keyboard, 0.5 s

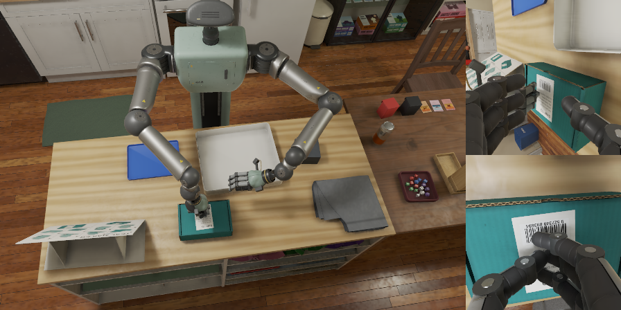R -77 1480 552, 14 99 1, 98 -14 14, 0, tips 0 -4 143, 23 -2 144, 0 8 148, -23 -2 144. L 71 1403 641, -82 58 -4, 57 82 2, 40, tips 0 29 145, 23 -28 146, 0 -28 147, -23 -27 146. Base. Camera 1584, 4 87 49, 100 -4 0

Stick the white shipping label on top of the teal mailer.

R> a3 f21 w11 thumb 0 -8 5 index 0 4 2 middle 0 4 2 ring 0 4 2 L> d1
